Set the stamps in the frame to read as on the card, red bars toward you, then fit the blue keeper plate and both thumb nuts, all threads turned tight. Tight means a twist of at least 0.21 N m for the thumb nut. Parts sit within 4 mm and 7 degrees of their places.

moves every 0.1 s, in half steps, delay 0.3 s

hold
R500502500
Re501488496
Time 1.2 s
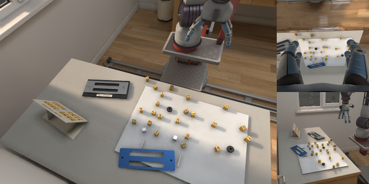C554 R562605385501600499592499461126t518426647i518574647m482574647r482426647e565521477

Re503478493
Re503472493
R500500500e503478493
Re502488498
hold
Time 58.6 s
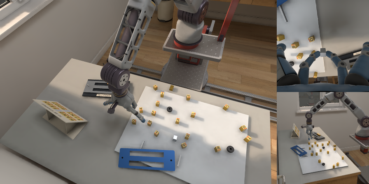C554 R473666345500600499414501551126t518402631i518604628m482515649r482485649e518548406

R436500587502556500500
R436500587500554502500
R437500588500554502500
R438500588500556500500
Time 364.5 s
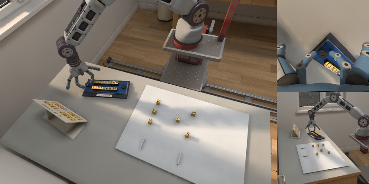C554 R411676398500600500579500562126t519401631i518603628m482527649r482473650e484564431

Rr500500499
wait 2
R495500497500472500500
R493498493500440500500
R492498487500408500500
R491498483500390498500
R493500481500380498500
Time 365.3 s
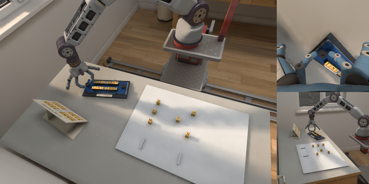C554 R411676397500600500570500572126t519401631i518603628m482524647r482476647e484564430

R497498480500378500500
R503498481498378500500
R507500483498378498500
R512500484500378498500
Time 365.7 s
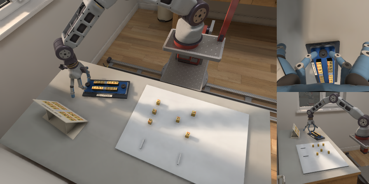C554 R409676394500600500509500600126t519401631i518603628m482524647r482475647e483566429

R514500486500378500500
R517498491500378500500
R519498495500378498500
R520498497498378498500
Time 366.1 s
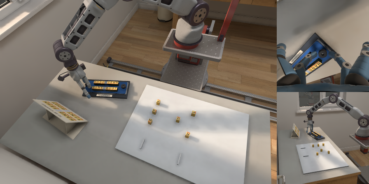C554 R411676390500600500429500570126t519401631i518603628m482524647r482475647e484566427

R518500501498378498500
R517500507500378498500
R518502509500378498500
R514500514500378500500
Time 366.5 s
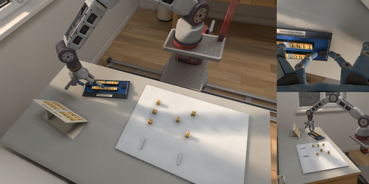C554 R415675389500600500401500489126t519401631i518603628m482524647r482475647e486564427

R511500517500378500500
R505500519500378498500
R501500520500378498500
R497500519500378498500
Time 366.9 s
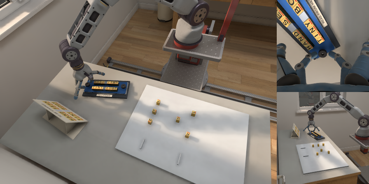C554 R418676392500600500455500411126t519401631i518603628m482524647r482475647e488560428

R494500517500378498500
R491502518500380500500
R488500514500378500500
R483502511500378498500
